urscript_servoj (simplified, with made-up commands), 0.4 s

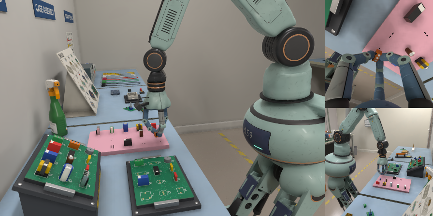R joints 14 30 120 5 22 67, 389 -102 53, 0 0 -100, 7 -100 0, 7, tips 0 -18 145, 7 6 143, -6 6 144. Torso joints 287. Base. Camera 587 687 400, -25 -92 -31, -96 27 -3
servoj([0.2435, 0.5282, 2.1026, 0.0837, 0.3896, 1.1770])
rq_move(242)
set_thumb([0.000, -0.018, 0.145])
set_index([0.007, 0.006, 0.143])
set_middle([-0.006, 0.006, 0.144])
set_torso([0.287])
set_base([0.000, 0.000, 0.0000])

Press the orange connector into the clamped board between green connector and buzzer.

servoj([0.1955, 0.4439, 2.1015, 0.0377, 0.4716, 0.7363])
rq_move(247)
set_thumb([0.000, 0.002, 0.134])
set_index([-0.009, -0.007, 0.131])
set_middle([0.012, -0.012, 0.127])
